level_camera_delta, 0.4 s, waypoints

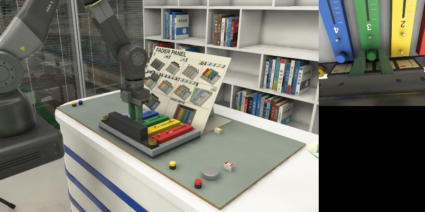R -86 390 928, 0 100 0, 67 0 -75, 26. Base. Camera 465, 0 34 94, 100 1 0

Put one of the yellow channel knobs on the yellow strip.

R514447473500504500500 B500500500
